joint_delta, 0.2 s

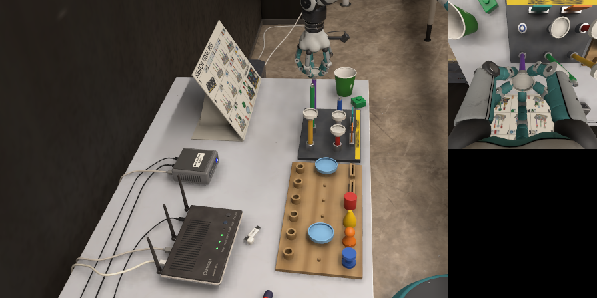R joints 38 46 76 0 59 -74, 571 -396 202, 0 0 -100, 81 59 0, 39, tips 0 -27 146, 26 -9 146, 16 23 146, -16 22 146, -25 -8 145. Torso joints 822. Base. Camera 464 1168 1087, 22 -76 -61, -97 -20 -10

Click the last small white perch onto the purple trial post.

R502510502506487495485t500525486i466514476m482469477r522471476l533511477 B500500500
